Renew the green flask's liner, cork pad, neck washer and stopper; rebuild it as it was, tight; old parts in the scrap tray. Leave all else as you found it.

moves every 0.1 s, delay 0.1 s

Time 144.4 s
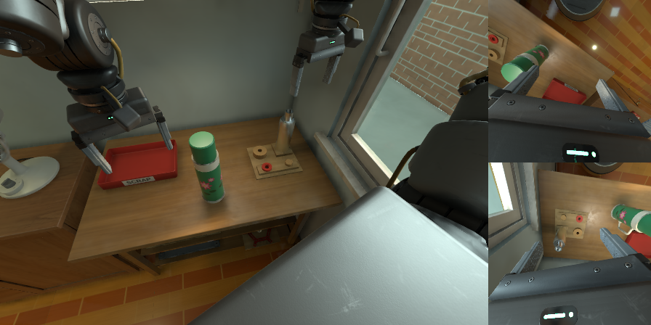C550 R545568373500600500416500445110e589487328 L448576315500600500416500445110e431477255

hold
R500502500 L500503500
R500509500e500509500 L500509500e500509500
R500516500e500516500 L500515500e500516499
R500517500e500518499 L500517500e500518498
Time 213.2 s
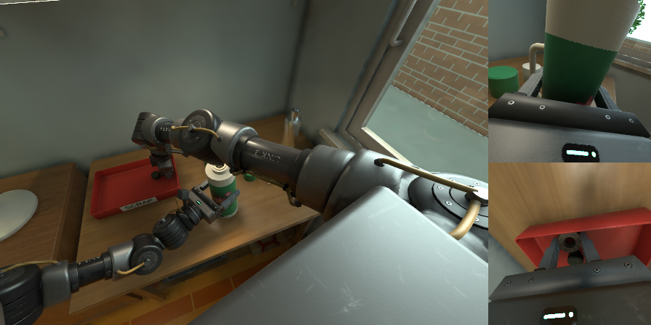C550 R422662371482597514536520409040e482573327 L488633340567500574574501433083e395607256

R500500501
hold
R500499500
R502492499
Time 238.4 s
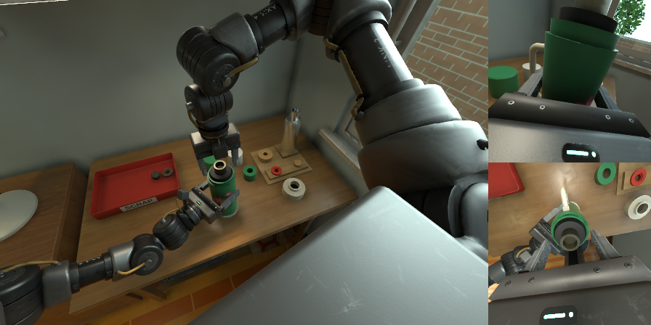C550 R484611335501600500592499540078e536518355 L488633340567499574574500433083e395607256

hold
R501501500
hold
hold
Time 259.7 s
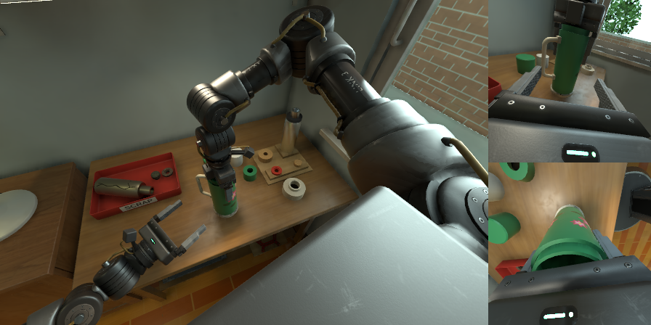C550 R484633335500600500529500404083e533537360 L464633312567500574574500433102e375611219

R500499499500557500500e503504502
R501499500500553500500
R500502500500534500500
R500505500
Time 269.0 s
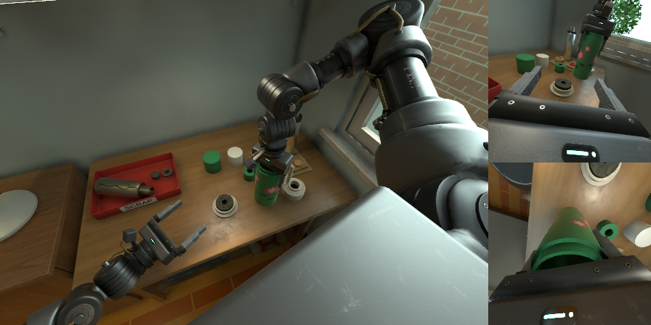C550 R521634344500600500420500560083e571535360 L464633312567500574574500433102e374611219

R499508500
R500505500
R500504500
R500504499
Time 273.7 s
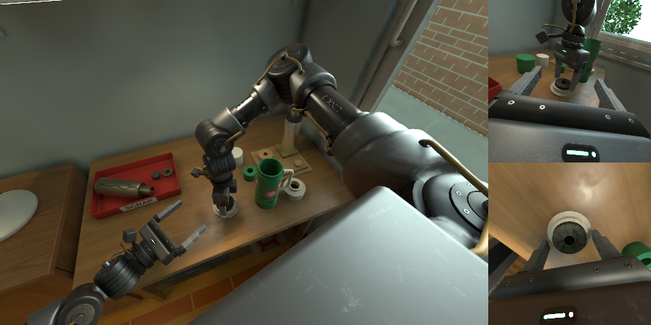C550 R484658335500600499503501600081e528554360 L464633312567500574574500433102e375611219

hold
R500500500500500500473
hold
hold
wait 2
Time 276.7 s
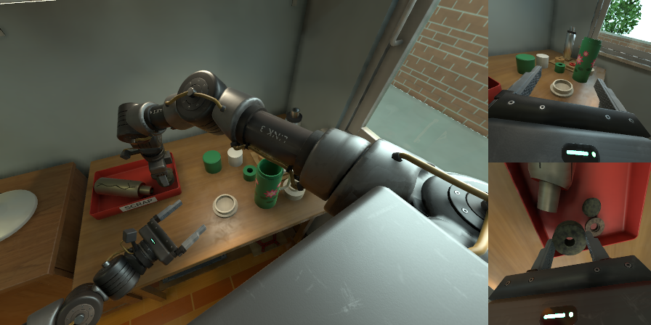C550 R426654357493600505463493592058e484560332 L464633312567500574574500433102e375611219

R501510500e501513497
R501506500
R501505500
R500504500
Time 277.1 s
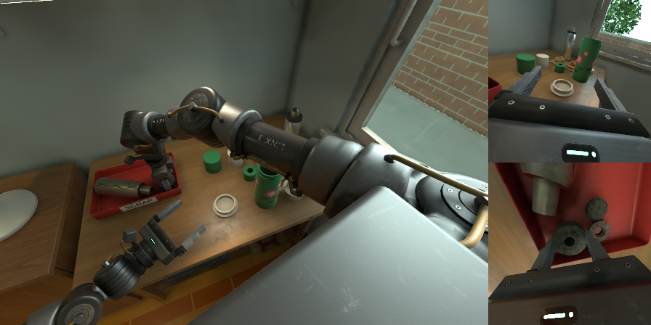C550 R426658357493600505463493592058e483564331 L464633312567500574574500433102e374611219

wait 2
R500500500
hold
R500500500500500500519
hold
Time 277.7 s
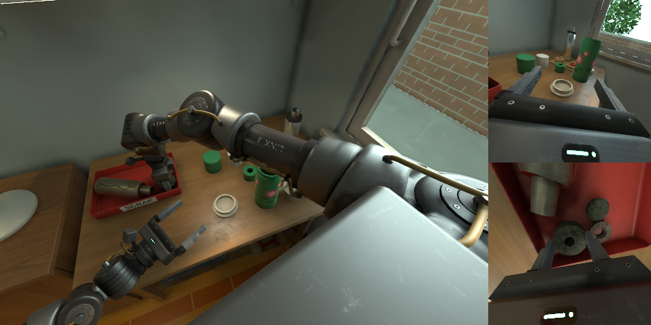C550 R426659357493600505463493592058e483564330 L464633312567500574574500433102e375611219

hold
hold
R500498500
R501490499
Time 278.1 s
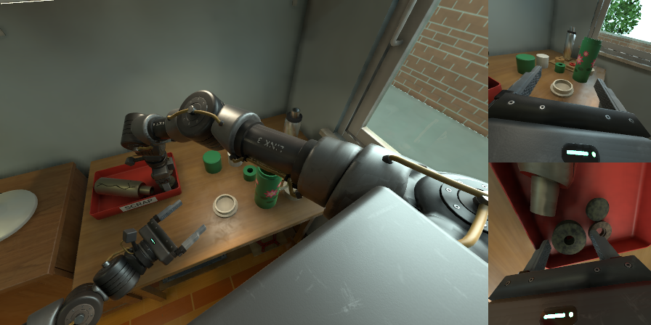C550 R426659357493600505463493592077e483564330 L464633312567500574574500433102e375611219

R502481499500500500504
R504478500500499500500
R506481501
R515484506499499499500
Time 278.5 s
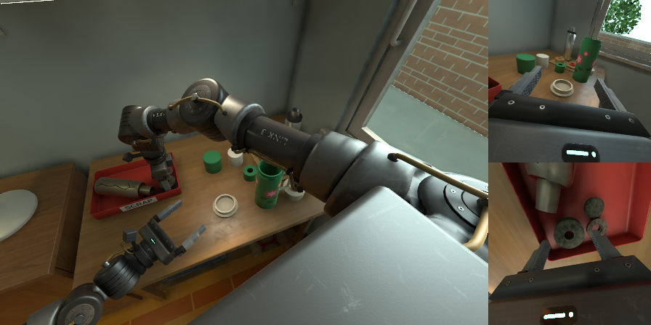C550 R427652357493600505462493592081e486557335 L464633312567500574574500433102e375611219

R525487510499499499500
R538488516499499499500
R547489520499498499500
R552491521
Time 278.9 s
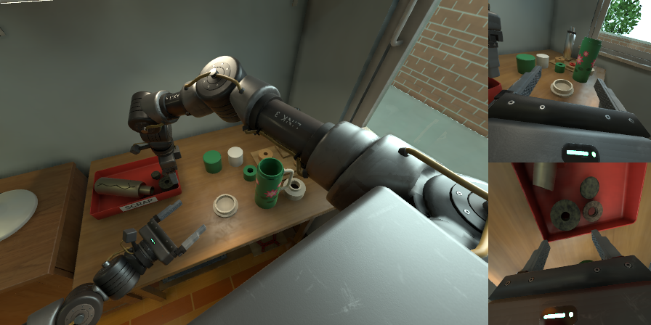C550 R439646362494600504460494592081e500550346 L464633312567500574574500433102e375611219

R553493521499499499500
R552495520499499498500
R553496521499499498500
R552499520499499499500
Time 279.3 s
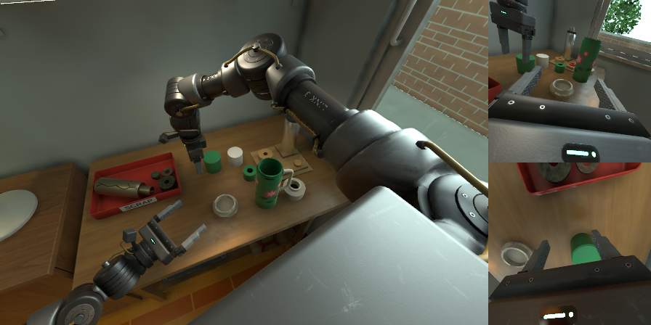C550 R461644371496600503459495591081e519546357 L464633312567500574574500433102e375611219

R554501521499499499500
R553502520499499499500
R553503520500499499500
R553505519500499499500
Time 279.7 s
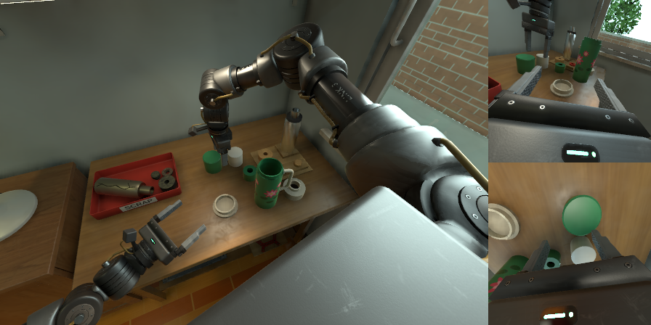C550 R483644380497600502457497590081e538544362 L464633312567500574574500433102e374611219

R552507518499498499500
R553509518
R553510518499499499500e540511501
R550512516499499498500
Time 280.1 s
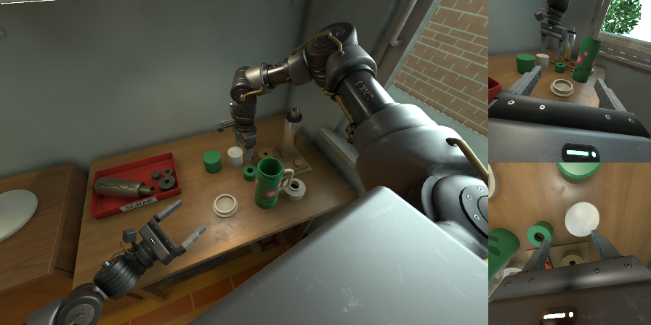C550 R505647388498600501455498589081e556546363 L464633312567500574574500433102e375611219

R545514515500499498500
R533512511500498499500
R522510506
R510505503499499499500
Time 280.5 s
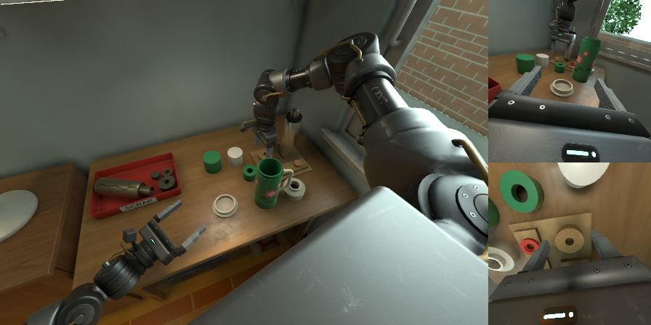C550 R522653394499600500453499588081e564550363 L464633312567500574574500433102e374611219

R503502501
hold
hold
hold
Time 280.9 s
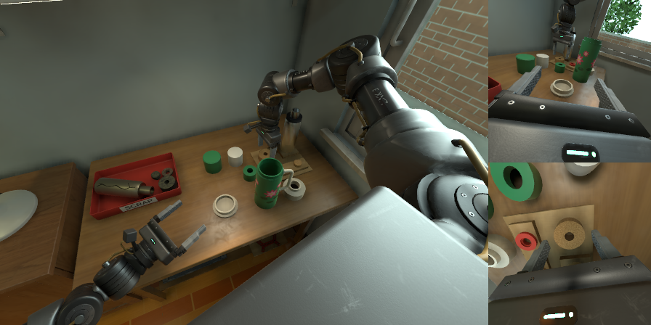C550 R523654395500600500453501588081e564550363 L464633312567500574574500433102e375611219

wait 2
R499505500
R499510499
R500512499
R501511500
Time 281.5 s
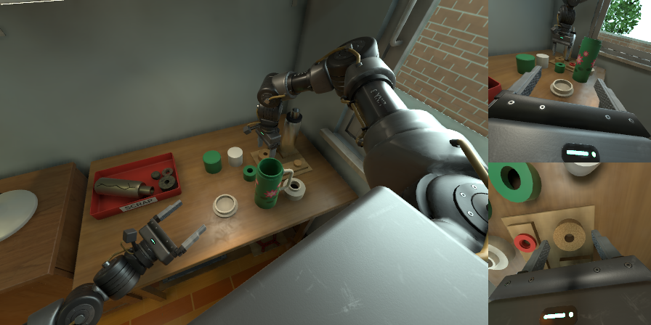C550 R523656394500600500453500588081e563552363 L464633312567500574574500433102e375611219

R501506500
R500502500
hold
R500500500501500500473
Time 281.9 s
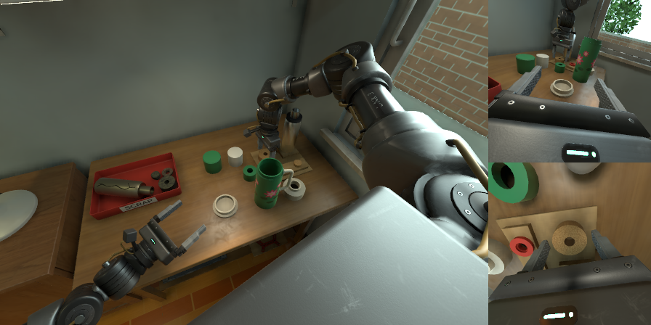C550 R523659394500600500453500588081e563554363 L464633312567500574574500433102e375611219

hold
hold
hold
hold
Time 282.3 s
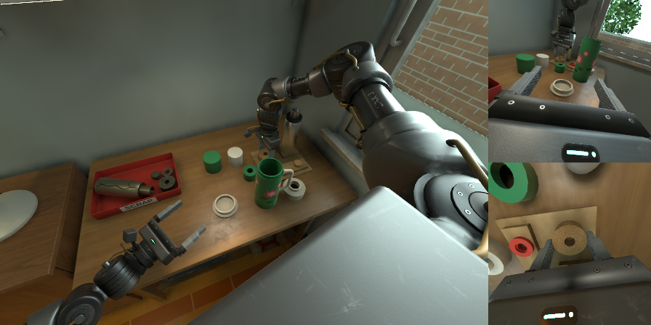C550 R523659394500600500453500588061e563553363 L464633312567500574574500433102e375611219

hold
R500498499
R500491499
R499483500
R497480499500502500500
R493480497499504500500
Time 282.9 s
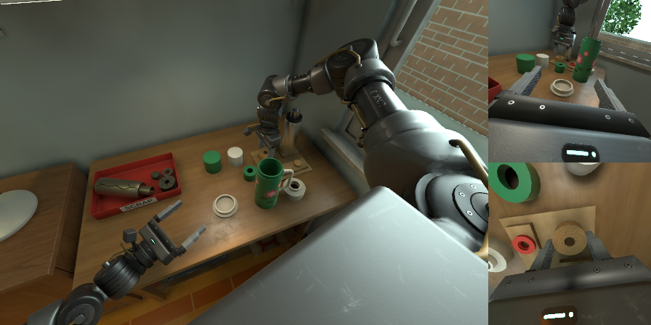C550 R523654394500600501453500588061e564550363 L464633312567500574574500433102e375611219

R484480493499505500500
R474479488500506500500
R466478480500506500500
R462480473500506500500
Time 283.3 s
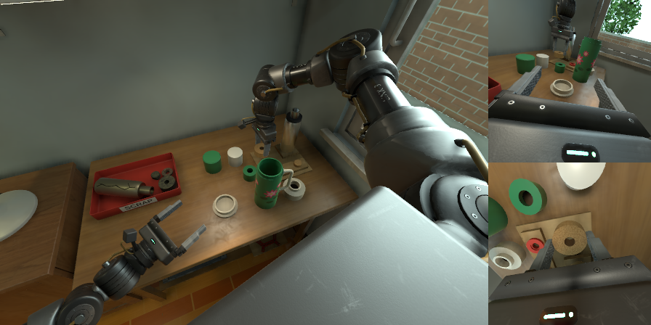C550 R515646390500600500460500592061e560546363 L464633312567500574574500433102e374611219

R462485466500506500500
R463490462500505500500
R467495459499505500500e478497500
R470500456499505500500e475498499
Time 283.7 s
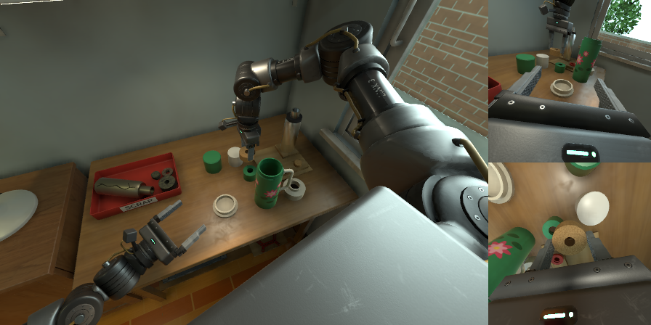C550 R500640376500600500467500595061e552543363 L464633312567500574574500433102e375611219

R473504453500505500500e476503499
R477509452500505500500e476507499
R481512452500505500500e477512499
R484516452499505500500e476516498
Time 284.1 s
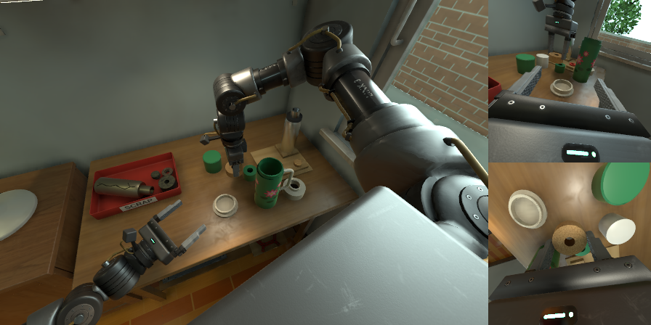C550 R489642356500600500475500597061e542546363 L464633312567500574574500433102e375611219

R487519455499505500500e475516497
R490519460500506500500e476517497
R494516470500506500500e482515497
R497513480500504500500 Le499499502
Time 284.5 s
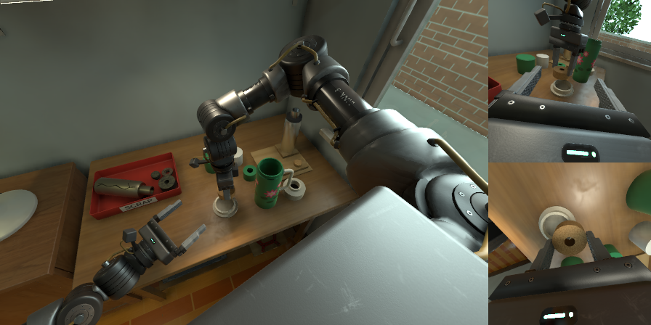C550 R485650338500600500483500598061e532553361 L464633312567500574574500433102e375612219

R499507491
R500502497500501501500
hold
hold
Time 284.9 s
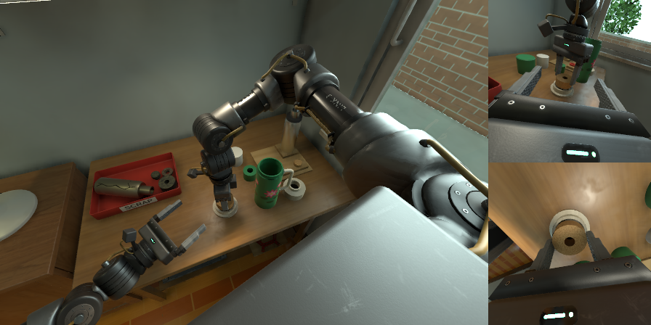C550 R484652335500600500486500599061e531554361 L464633312567500574574500433102e374611220

hold
hold
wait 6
R499500501
R499501501
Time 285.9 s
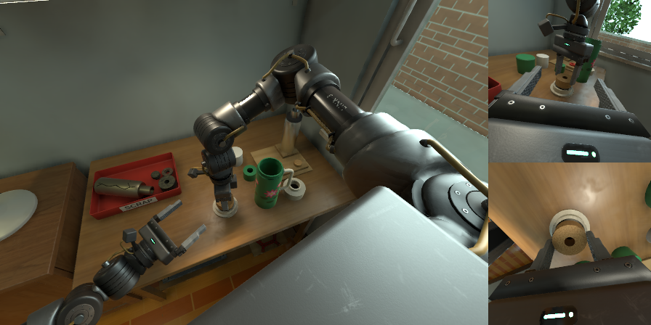C550 R484652335500600500486500599061e531554361 L464633312567500574574500433102e374611220

R500503500
R500507500
R500510500
R501510499
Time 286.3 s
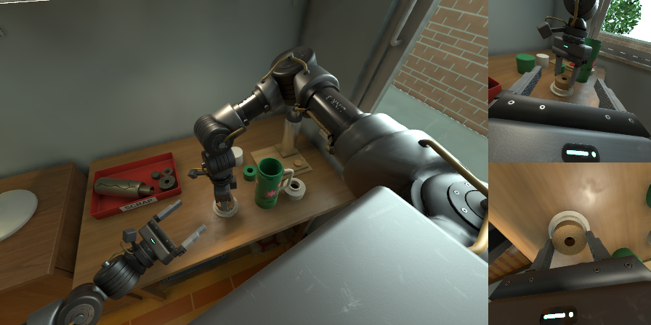C550 R484655335500600500486500599061e530556360 L464633312567500574574500433102e374611220

R501508500
R500505500
R500504500
hold
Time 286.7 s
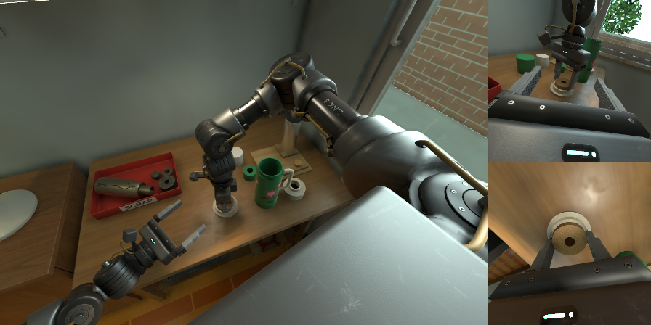C550 R484657335500600500486500599061e530558360 L464633312567500574574500433102e374611220

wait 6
R500501500500500500516
hold
hold
hold
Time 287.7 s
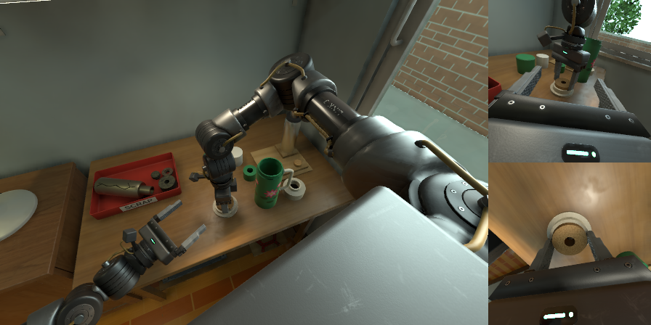C550 R484658335500600500486500599077e530558360 L464633312567500574574500433102e374611220

hold
hold
R501495499500499500525
R502488499500496500500
R506480499500491500500
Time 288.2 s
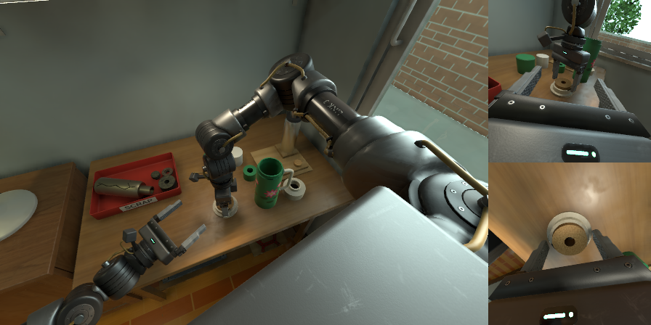C550 R484656335500600500485500599099e531557360 L464633312567500574574500433102e374611220

R513475498500485499500
R522469496500482499500
R529464496500481500500
R533461497500481500500
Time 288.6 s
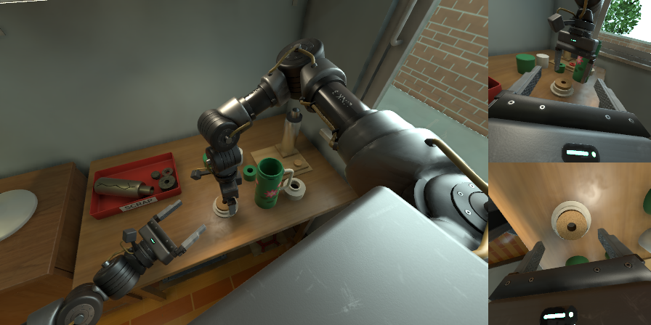C550 R491645334500600501464500593102e539547362 L464633312567500574574500433102e374611220

R535462499499481500500
R536461502499481499500
R536462505500481499500e542466495
R534463509500480500500e544460490
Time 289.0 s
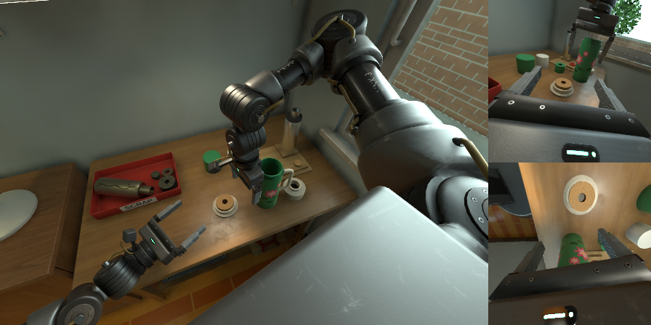C550 R505629334500600500439500580102e555534362 L464633312567500574574500433102e374611220

R533464513500477500500e547465487
R528470515500476499500e544478489
R522478517500476499500e534489490
R514488515500478499500e522496494
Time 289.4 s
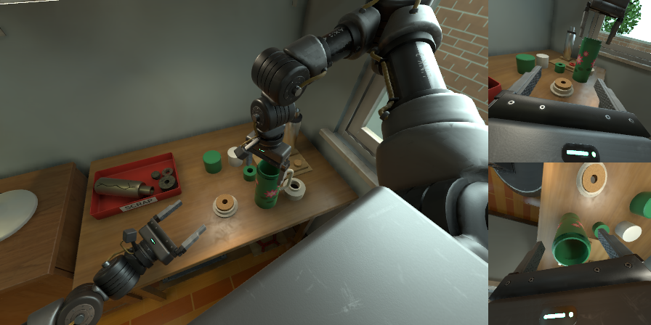C550 R518615340499600501417499555102e573524357 L464633312567500574574500433102e374611220

R507496510500480499500e512500498
R503500506500485499500e504502500
Re500500500
hold
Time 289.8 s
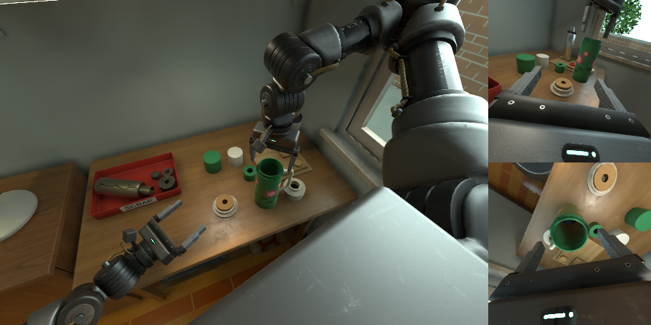C550 R521613344500600500405500533102e577524356 L464633312567500574574500433102e374611220

R500500500500500500500
hold
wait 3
R500508499
R500518499
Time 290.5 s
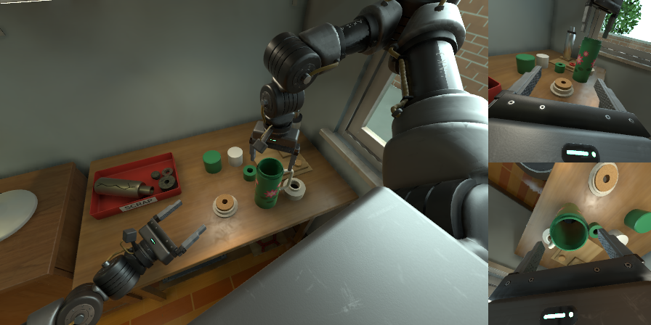C550 R521613344500600500405500533102e576524357 L464633312567500574574500433102e374611220

R500531499
R500539500
R500540500
R500536500
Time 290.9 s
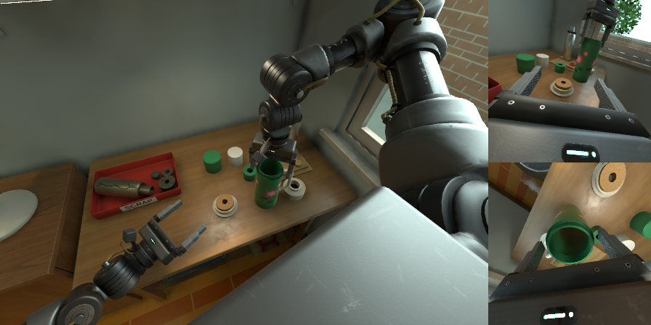C550 R521627343500600500405500533102e573535360 L464633312567500574574500433102e374611220

R500526500e495516504
R500517500
R500508500
hold
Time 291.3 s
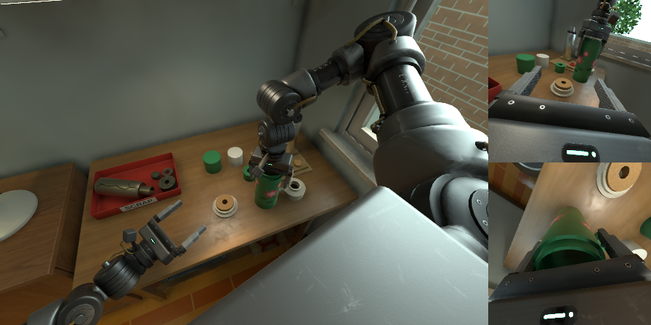C550 R521637343500600500405500533102e571540361 L464633312567500574574500433102e374611220

hold
R500499499500500500460
R500500499500500500460
R500500500500500500460
R500500500500500500460
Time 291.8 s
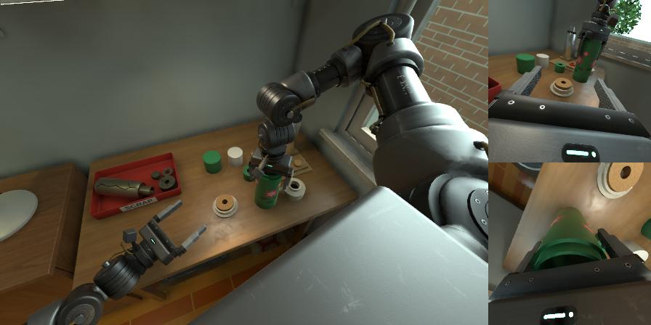C550 R521638343500600500405500532091e571540361 L464633312567500574574500433102e374611220

R500499500500500500460
R500499500500500500490
R500498500500500500490
R499493500500499500490
R497486499500498500500
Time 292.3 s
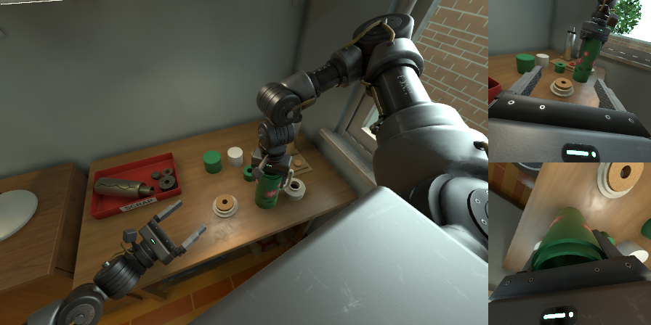C550 R521637343500600500405500532082e571540361 L464633312567500574574500433102e374611220

R490482498500494500500
R480481495500490500500
R467480493500488500500
R457479492500488500500e455481500
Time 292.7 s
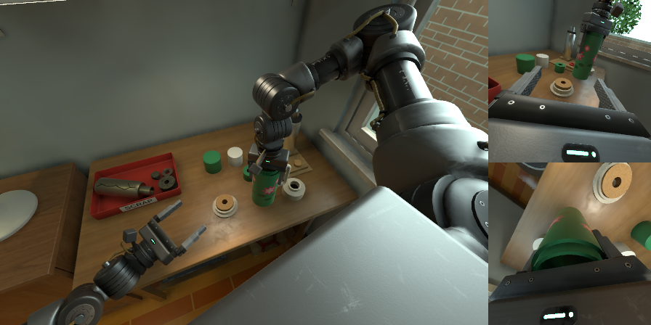C550 R515630342500600500403500522082e564534361 L464633312567500574574500433102e374611220

R451482490500488500500e449482498
R450487489500487500500e447487496
R453494488500486500500e451494496
R459500490500486501500e458500495
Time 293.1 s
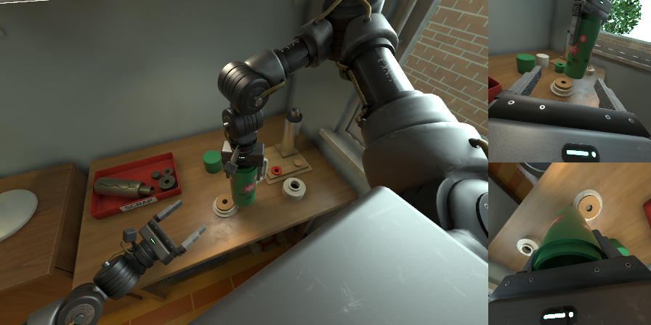C550 R495623338501600500400501504082e543528360 L464633312567500574574500433102e375611220

R470506493500486501500e469504496
R482509496500487501500
R492506498500492500500
hold
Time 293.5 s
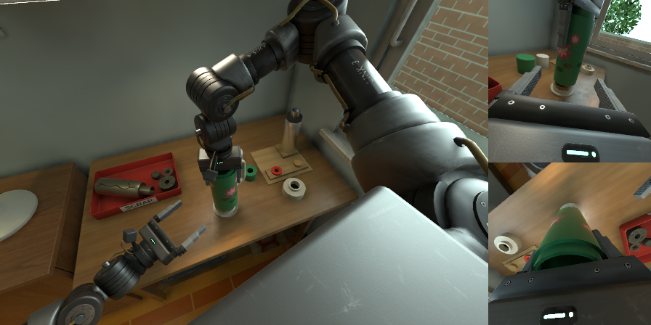C550 R484626335500600500401500485082e533530359 L464633312567500574574500433102e375611220

hold
hold
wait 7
R501500499
hold
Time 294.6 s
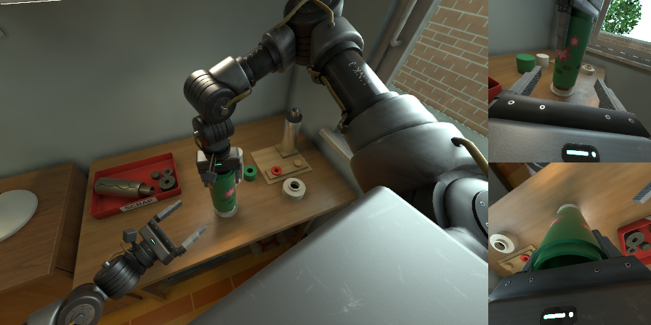C550 R484626335500600500401500484082e533530358 L464633312567500574574500433102e374611220

R500501500
R500502500
R500507500
R500510499
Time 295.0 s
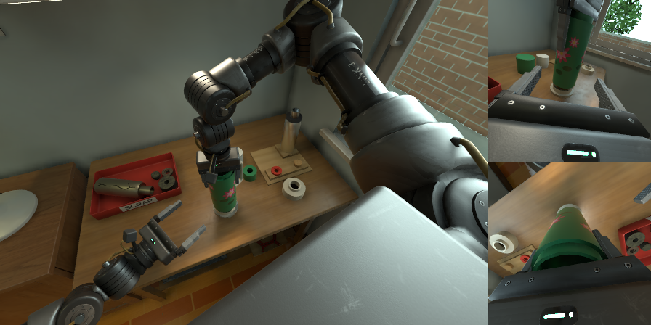C550 R484627335500600500401500484082e533531359 L464633312567500574574500433102e374611220

R500509499
R500507500500503500500
R500505500500517500500
R500503500500533500500
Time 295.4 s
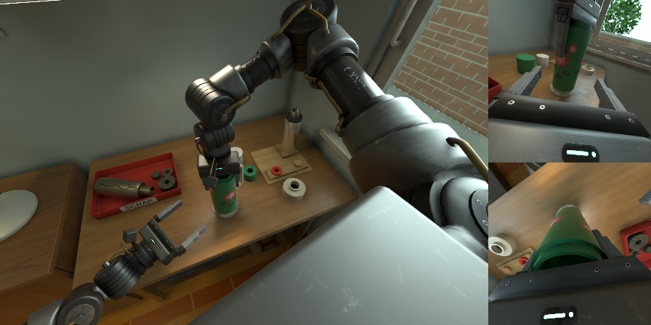C550 R484631335500600500401500488082e532535359 L464633312567500574574500433102e374611220

R500502500500541500500
R501503500500543500500e501505501
R500503500501543500500
R500502499501543500500
